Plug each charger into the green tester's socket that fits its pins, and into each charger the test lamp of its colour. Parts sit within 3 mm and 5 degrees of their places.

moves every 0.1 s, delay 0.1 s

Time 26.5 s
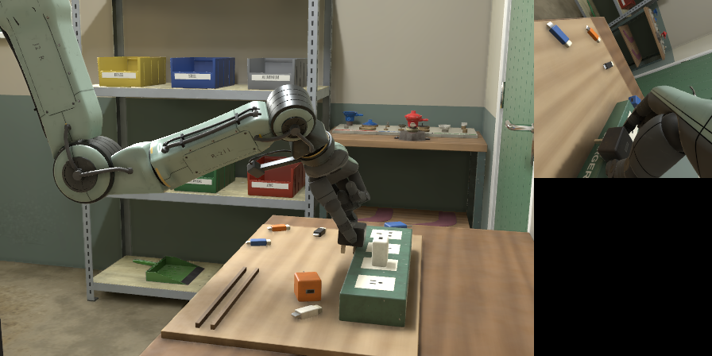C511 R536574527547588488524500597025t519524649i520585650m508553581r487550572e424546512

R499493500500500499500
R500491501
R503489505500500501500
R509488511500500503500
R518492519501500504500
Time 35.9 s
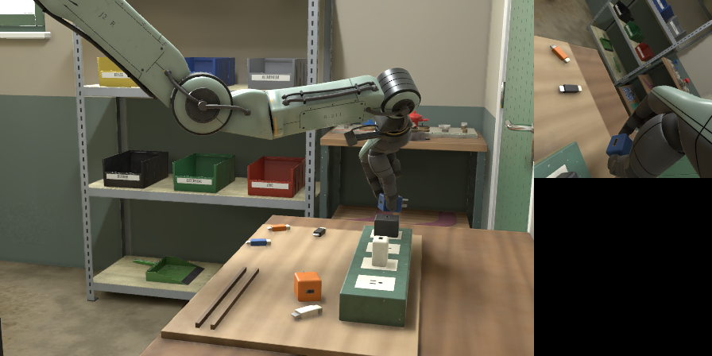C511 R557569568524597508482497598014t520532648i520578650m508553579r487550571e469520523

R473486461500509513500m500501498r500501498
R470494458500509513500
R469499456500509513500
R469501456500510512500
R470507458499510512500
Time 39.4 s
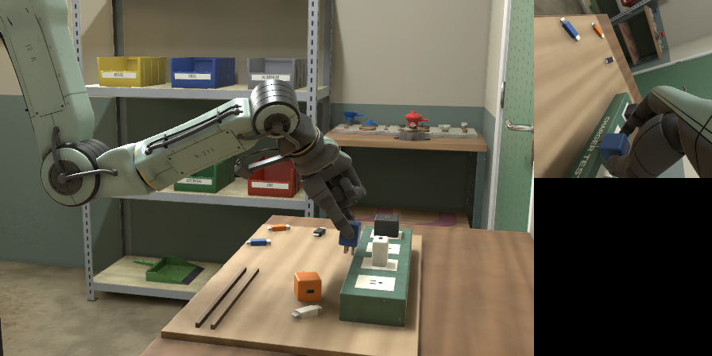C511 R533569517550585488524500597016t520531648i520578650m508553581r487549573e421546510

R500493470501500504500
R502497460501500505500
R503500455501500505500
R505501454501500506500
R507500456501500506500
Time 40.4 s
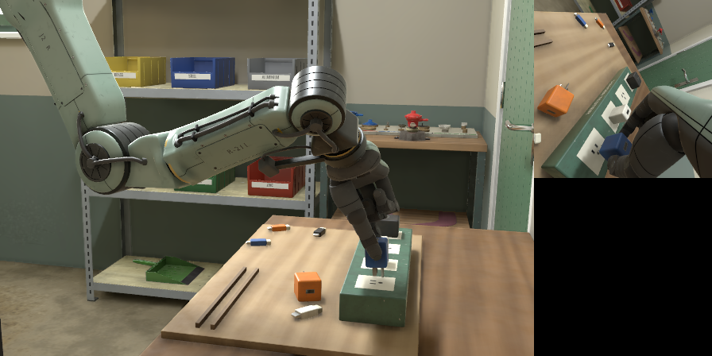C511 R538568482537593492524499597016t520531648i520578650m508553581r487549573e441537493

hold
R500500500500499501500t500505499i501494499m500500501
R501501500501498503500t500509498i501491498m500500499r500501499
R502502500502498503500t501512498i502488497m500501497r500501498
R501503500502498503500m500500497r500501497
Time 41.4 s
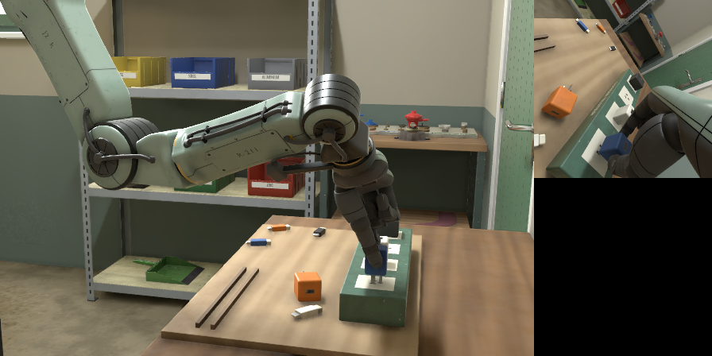C511 R538570482532595495521497598015t520532649i521578650m509554576r487551568e443536491

hold
hold
R500504500t502518495i503482495
R500507500t503524493i504476492
R500509500t503525492
R499510500t503525492i504475491
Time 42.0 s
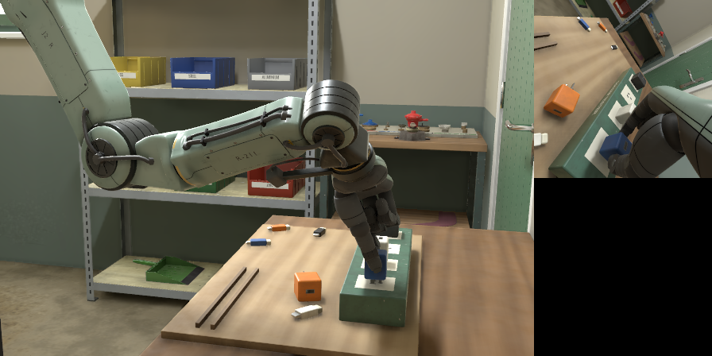C511 R538573482533594495521498598014t520533648i521578650m509554576r487551568e443536492

R499513501
R499514501t503524493i503474491
R499514501
hold
hold
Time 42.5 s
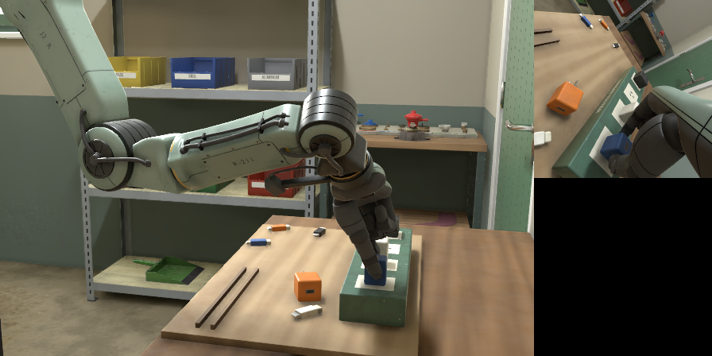C511 R538575482533594495521497598014t519533648i521577650m509554576r487551568e442536492

R500505500t502519495i503481494
R500501500t501507499i501493499
R500501500t500499500i500501500
R500501500
hold
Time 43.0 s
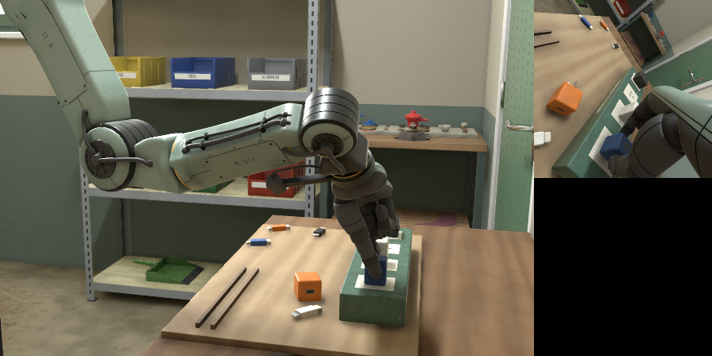C511 R538574482533594495521497598016t519531648i520578650m509554576r487551568e443536492

Rt500500499i500501500
Rt500498500i500502500
Rt500493500i499508500m500499504r500499503
Rt500493501m500500507r500498507
Rt501496501m500500507r500497508
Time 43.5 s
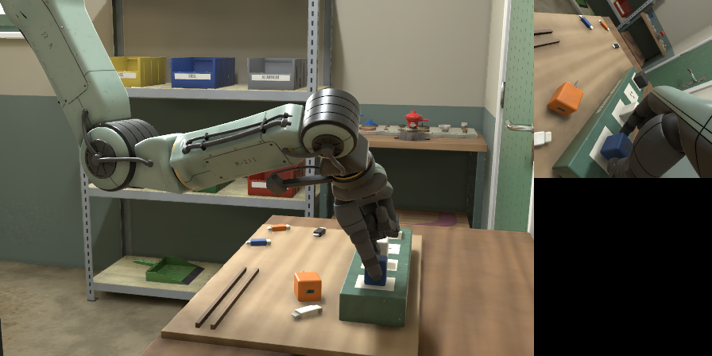C511 R538575482532594495521498598024t519526648i520585650m509553579r487551570e443536492

R500499500t501500500i500501500m499500507r500499507
R499495500t500499500i500503500m499499506r500499505
R498489500r500500503
R495482501501501501500t500498500
R492478502503503502500m500500502
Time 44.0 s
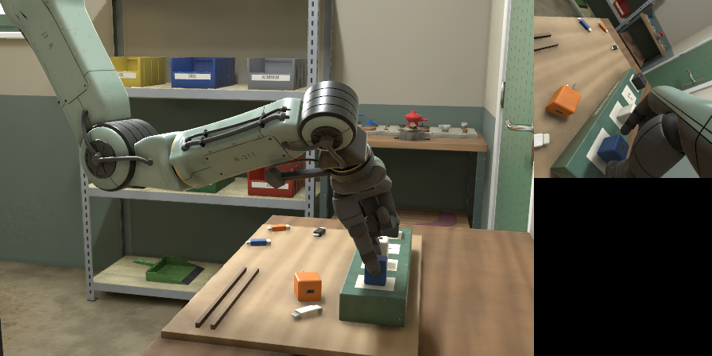C511 R537570482532595496522497598030t519523649i520590650m508553588r487548579e443536492

R489480502506508505500m500500501
R486485503508513508500
R484494504512517512500
R483502504515520514500
R483505504516522515500
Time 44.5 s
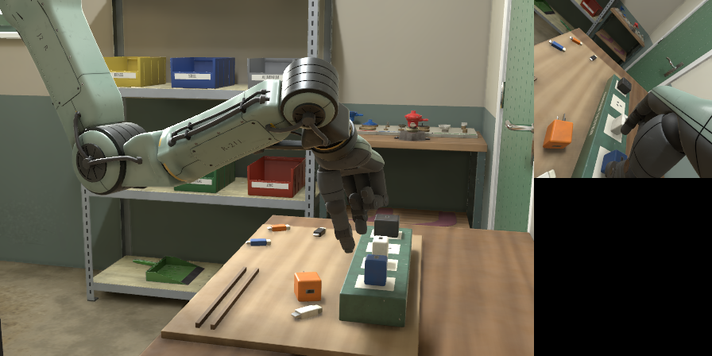C511 R529564484518598505544487589030t519522649i519591650m508552589r487548579e440537491

R482507504516522515500
R482507503517522515500
R481507504517522516500
R481507503517521516500
R481508503518521515500
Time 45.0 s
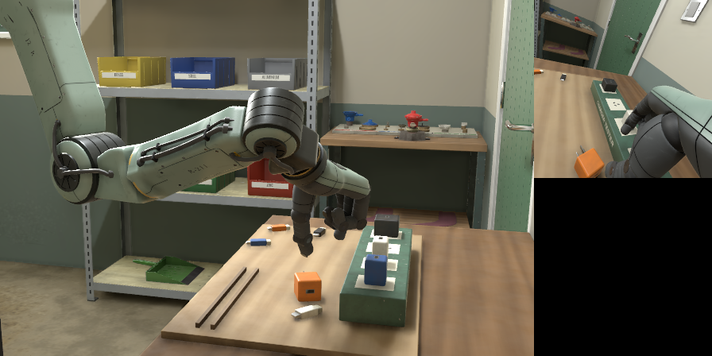C511 R517567488495593537584483552030t519522649i519591650m508552589r487548579e428542494

R480509503518521515500
R480509503518520515500
R483511503516517514500
R487515503513513511500
R491516502508508507500
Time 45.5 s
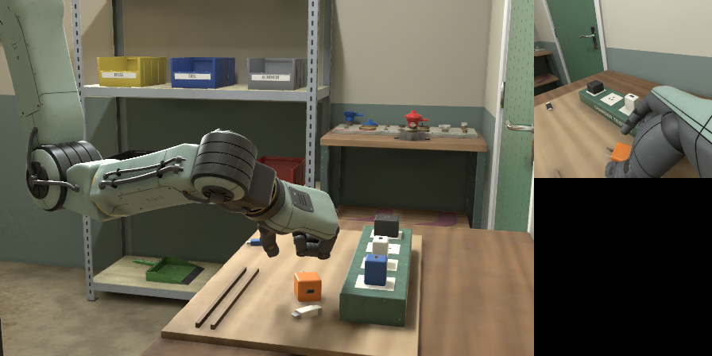C511 R508572491491576565598495519030t519522649i519591650m508552589r487548579e419545497

R495515501504505504500
R498509500502502502500
R499503500
hold
hold
R500503500
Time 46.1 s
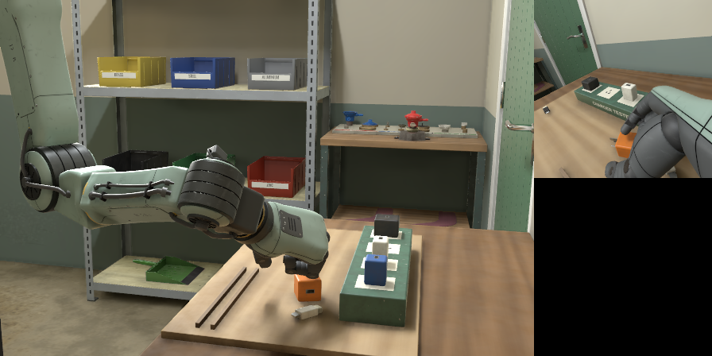C511 R506577491492570570599500512030t519522649i519591650m508552589r487548579e416546499

R500506500499500500500
R500509501
R500510501
R500509500
R499507500
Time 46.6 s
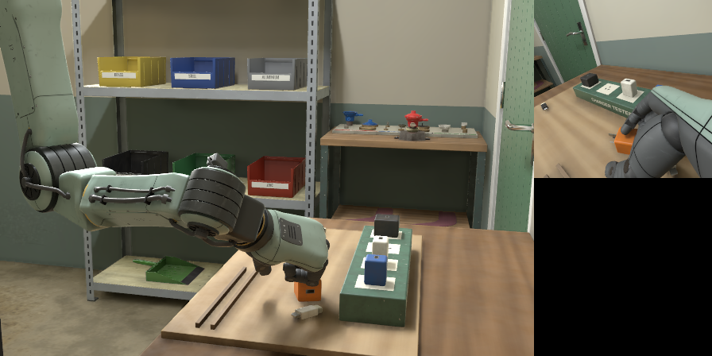C511 R506580491492571570599500512030t519522649i520590650m508552589r487548579e416547500

R497507502
R495506504
R491506506
R487506509i498498500
R485506510
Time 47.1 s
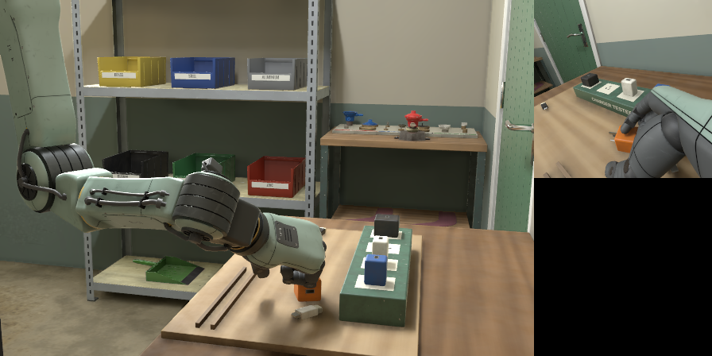C511 R504581492493571570599498512031t519522649i521592650m508552589r487548579e414547501

R485506510500500503500i498495500
R486506510
R487506510i498493499
R487506509i498493499
R489506508i498493499
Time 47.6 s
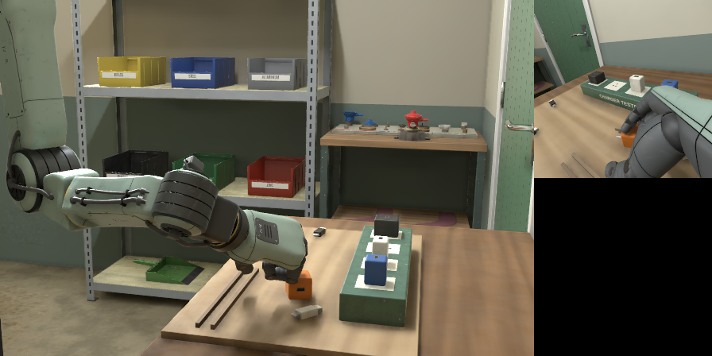C511 R497581496494571570599497511031t519522649i520593650m508552589r487548579e407548507

R493502506i498493499
R496498503
R500496501i499494500
R504494498i499499500
R512495494i500502500
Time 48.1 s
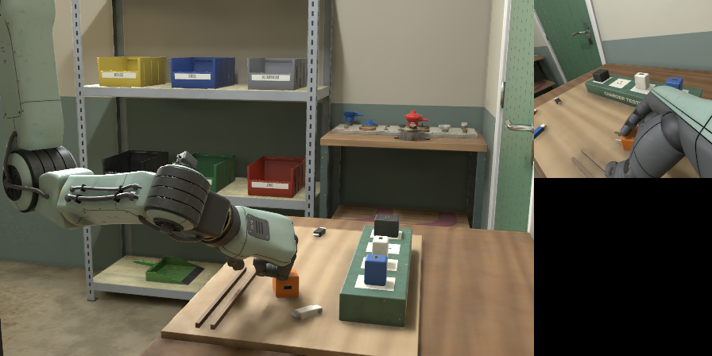C511 R495580498492571570599499511028t519522649i519587650m508552589r487548579e406549508

R519498491i500503500
R520501490i500503500
R518502491
R510501495
hold
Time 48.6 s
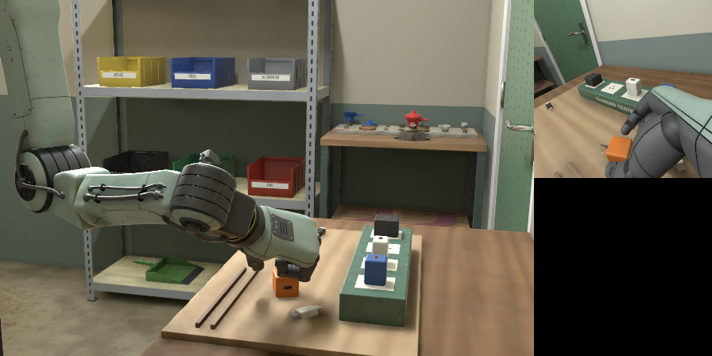C511 R504579493491571570599500512030t519522649i519590650m508552589r487548579e413547501

hold
R502503499
R504507499
R504511501500499499500
R503513502
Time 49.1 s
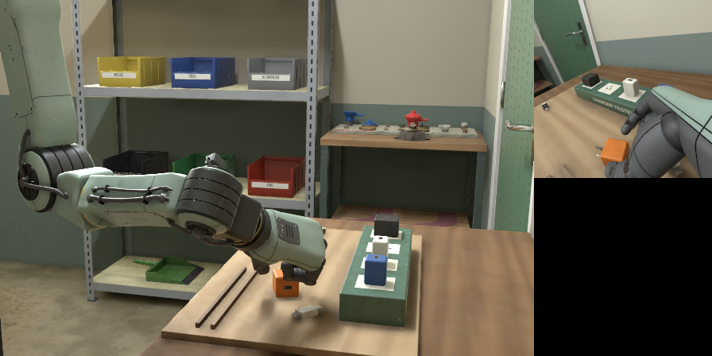C511 R505581493492571570599500512030t519522649i519590650m508552589r487548579e415547501

R501512503
R500509503
R499505502
hold
hold
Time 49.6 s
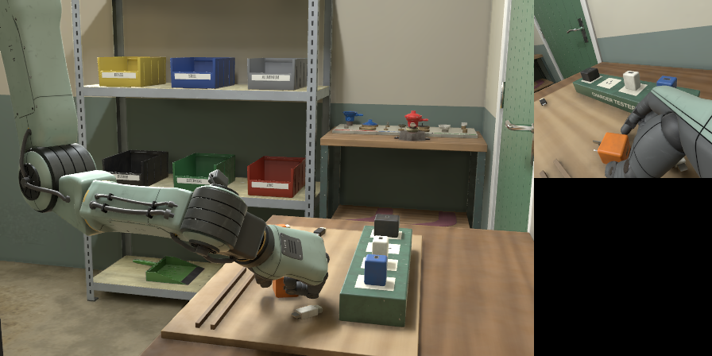C511 R506586494492571570599499513030t519522649i519590650m508552589r487548579e415547501

Rt500502500i500499500
Rt500505500i500496500
Rt500505500
Rt500505500i500496500
Rt500504500i500496500
Rt500504500i500496500
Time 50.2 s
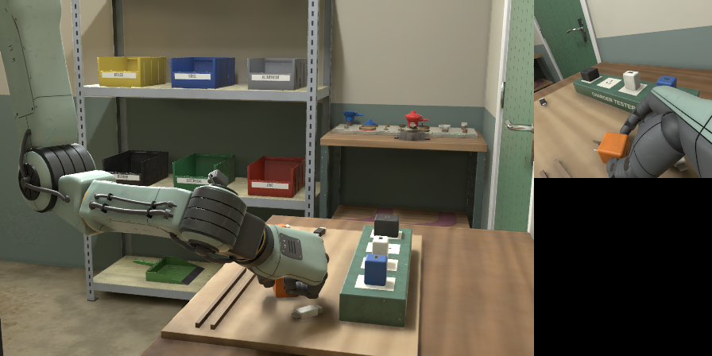C511 R506586494492571570599499512022t519528649i520586650m508552589r487548579e415547501

Rt500504500i500496500
Rt500499500i499500500
Rt500503499i500496499
Rt500508498i501491498m500500496r500500497
R500499500t501512498i502489498r500500496
R500494501500500501500m500500496
R501489501500500502500t501511498i501490498m500500496r500500497
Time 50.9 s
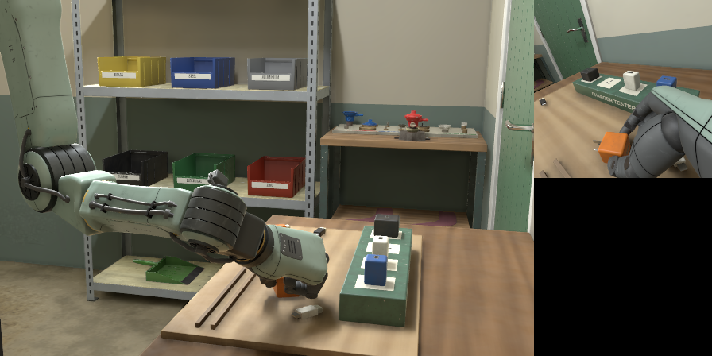C511 R506586494492571570599499512018t519531649i520583650m508552586r487549576e415547501

R502485502499501507500i501489498m500500496r500500497
R503484504499502512500m500500496r500500497
R506487506498504518500m500500496r500501497
R507492508496507524500
R508495509493510526500m500500497r500501497
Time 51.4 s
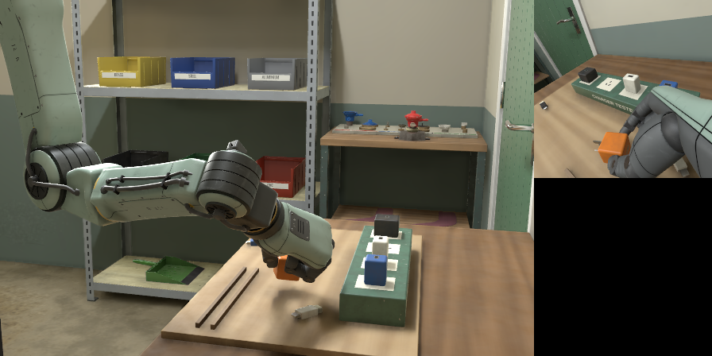C511 R507578496479570569597523507018t519531649i520583650m508553579r487549571e421546500

R507498510491511525500
R507499510490513523500m500501498r500501498
R507498510488515521500
R506498510486516519500m500501499r500502499
R505498510485518516500
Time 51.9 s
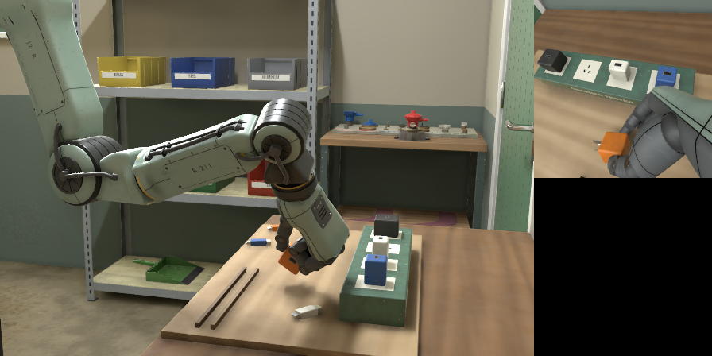C511 R510577501464569563575561476018t519531649i520583650m508554576r487551568e430543502

R504498511484520510500
R503497511483520505500
R503497511482521502500
R504497511482521500500
R503498512483521498500
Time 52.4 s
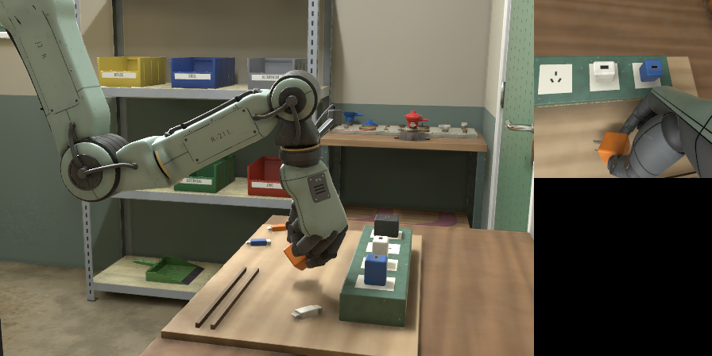C511 R513577506475581553551557436018t519531649i520583650m508554576r487552568e429544508

R503498512483521497500
R503498512484522495500
R503498512484522493500
R503498512484522492500
R503499512485522490500
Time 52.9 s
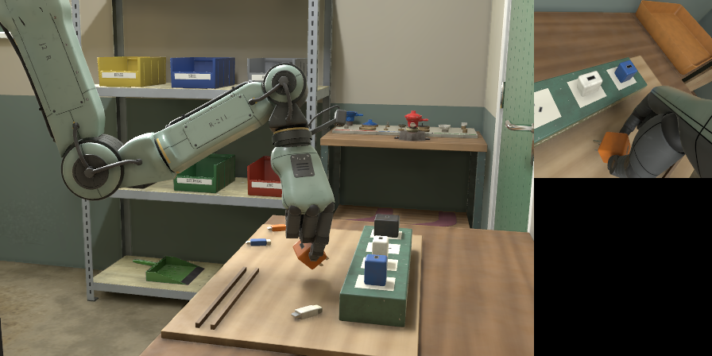C511 R516576512503597526516525405018t519531649i520583650m508554576r487552568e426545518

R503500512486522489500
R503502512487521488500
R504505509490517490500
R504509506493513492500
R505511503496508495500
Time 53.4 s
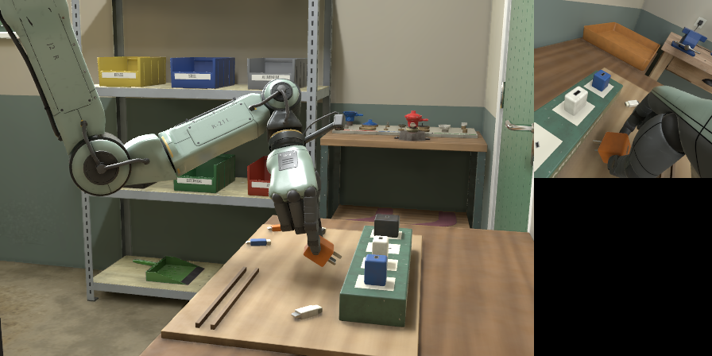C511 R519577517527596496481502402018t519531649i520583650m508554576r487552568e426545524

R504511500498503498500
R502507500500501499500
hold
hold
hold
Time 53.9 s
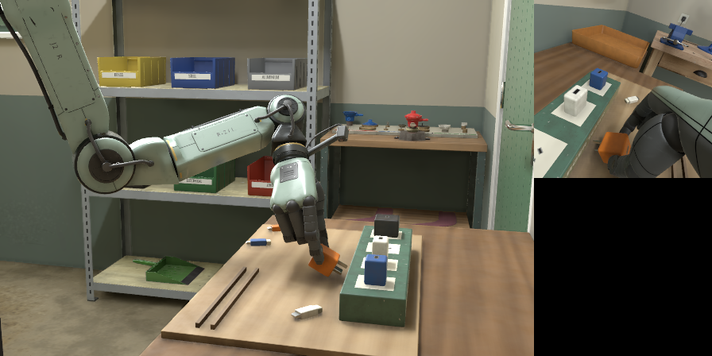C511 R521581517531595492476500403018t519531649i520583650m508554576r487552568e427544525

R504499499t501508498i501491498
R507497498t501507499i501493499
R508494498500500498500t501506499i501494499
R507490498499500496500t501505499i501495499m500500501r500499500
R506488498499500494500t501504499m500500502r500499501
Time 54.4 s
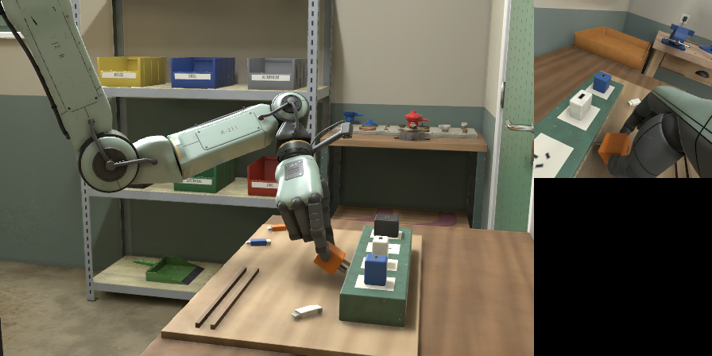C511 R523579516532594492476500403019t519531649i520583650m508554576r487552568e429544525

R507489498499500494500i500496499m500499503r500499502
R509490498498500494500r500499502
R511491498498500493500t501504499m500500502r500499502
R511492497498500493500m500500502r500499502
R511493497498500493500m500500502
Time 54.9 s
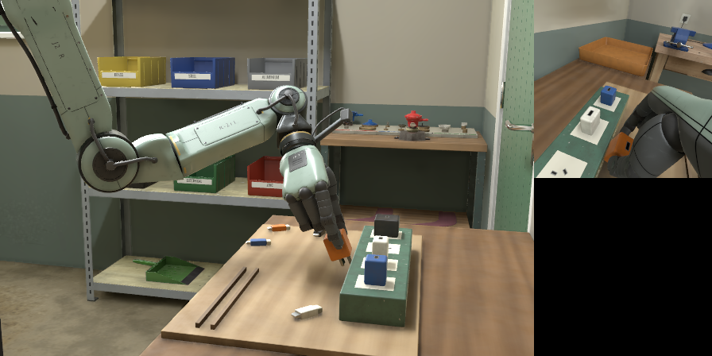C511 R529573515543590490476500403019t519530648i520584650m508553579r487550570e429544525

R511496497498500493500r500500501
R511497497499500494500
R506497498499500496500i500497500m500500501r500500501
R500495500
R498493501
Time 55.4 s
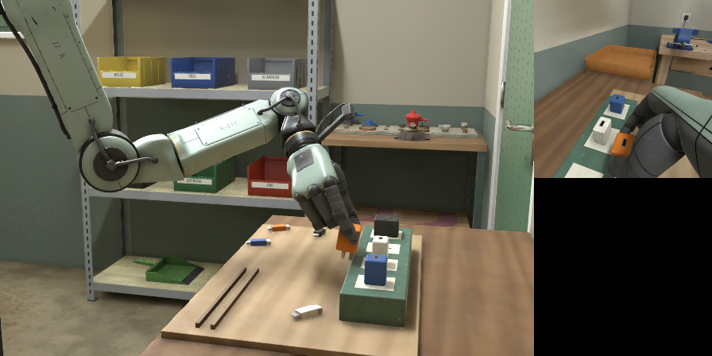C511 R534571514551585487476500403019t519530648i520584650m508553581r487550572e429544525

R500491502t501503500m500500501
R507490506501500502500
R516490511501500505500
R527494516502500508500i501495499
R533499519502500509500
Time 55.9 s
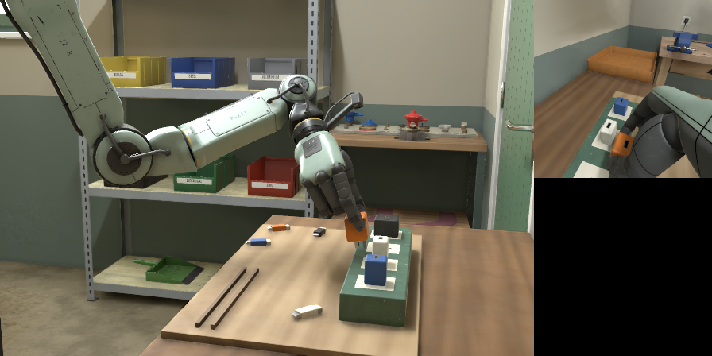C511 R538566517547587488476500403019t520530649i520584650m508553582r487550572e434542527

R531501517502500509500
R525501515502499507500
R514499508
R504499502501500501500
hold
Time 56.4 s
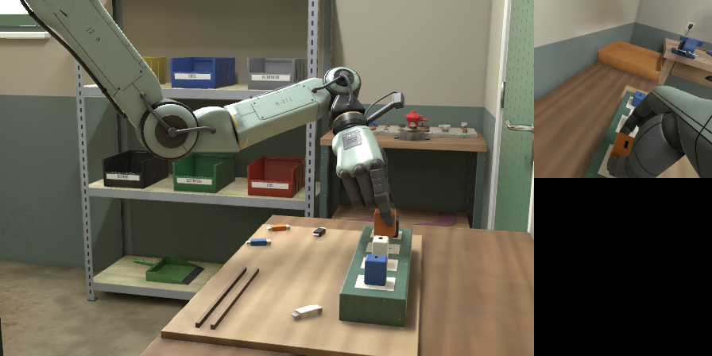C511 R551567525536593491476500403019t520530649i520584650m508553582r487550572e453531533

R500499500
Rt500506499i500494499r500500501
R500500500500500501500t501510498i501490498m500500499r500500499
R500500500499501503500t501512497i501488497m500501497r500501497
R500502500498502503500m500500496
R500504500499502503500m500500497r500501497
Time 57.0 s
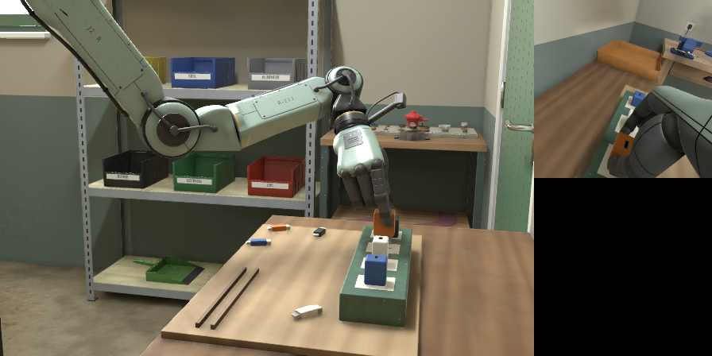C511 R551567525534594490475499403018t520531649i520583650m508553580r487550571e455529534

R500506500m500501497
R500506500r500501498
R499506500
R500505500
R500503500
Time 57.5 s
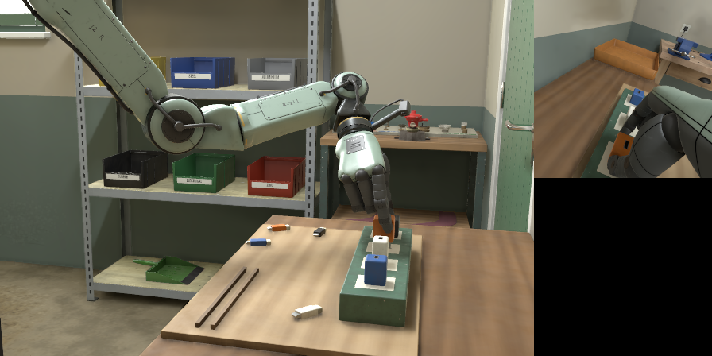C511 R550570525532594489474498404018t520531648i520583650m508554576r487552568e456529534

hold
hold
R500504500t501518496i502482496
R500507500t502525493i504476493
R499509500t502526493i504475493
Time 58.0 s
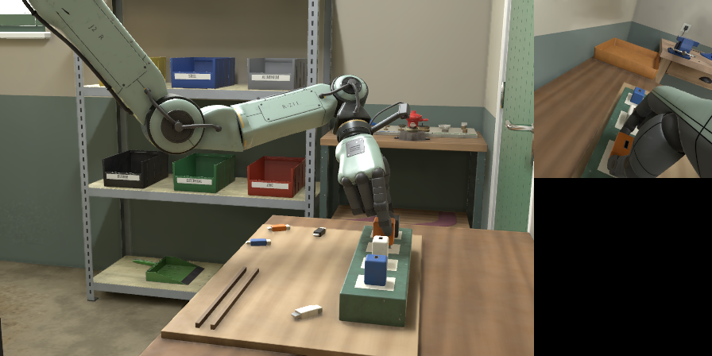C511 R551571525532594489474498404018t520531648i520582650m508554576r487552568e456529534

R499510500
R499512499
R499512499
R498510499
hold
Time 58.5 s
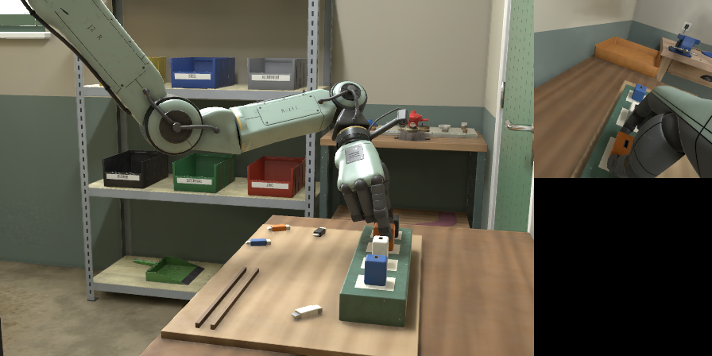C511 R551574525533594489474498404017t521532649i520582650m508554576r487552568e455529534

hold
R500505500t501519495i503481495
R500501500t500507499i501494499
R500500500t500499500i499500500
Ri499500500
Rt500499500i500501500
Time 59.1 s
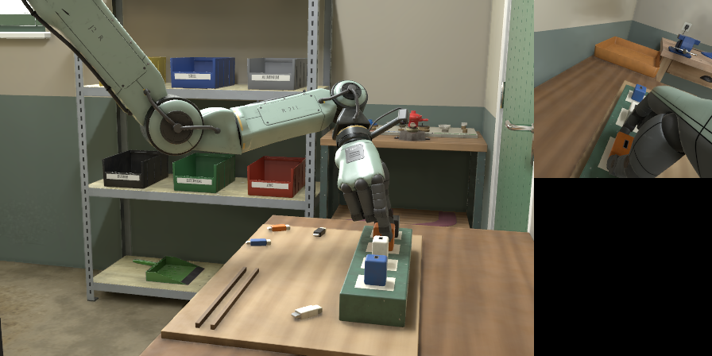C511 R551574525532594489474498404019t521530649i520583650m508554576r487552568e455529534

hold
Rt500498500i500502500
Rt500492500i500507500m500499504r500499503
Rt499492500i499507500m500500507r500499506
Rt499495500i499503500m500500507r500499506
R500499500t499499500m500500507r500499506
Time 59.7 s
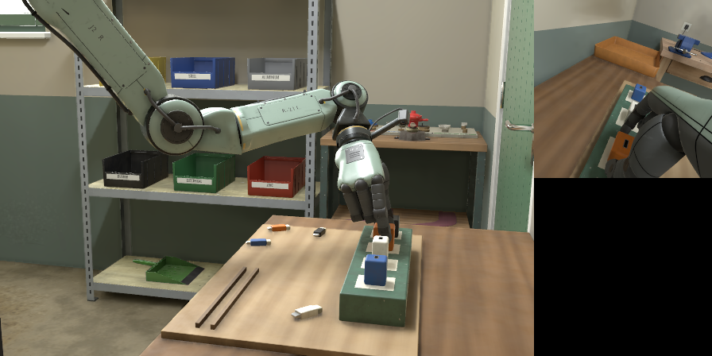C511 R550574525531594489474498404031t520522649i520591650m508554582r487551572e455529534

R499494500m500499506r500498505
R497487501r500498505
R495477502
R494470502m500500501
R494470502m500500501
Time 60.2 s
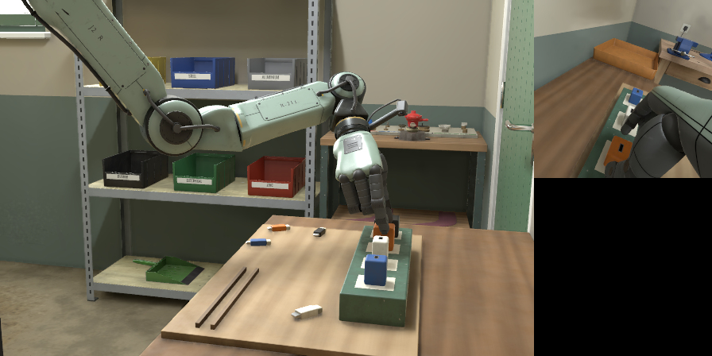C511 R549568525532594489474498404031t520522649i519590650m508553588r487548579e455530534

R494475502
R497486501
R499496500499500500500
R500500500
hold
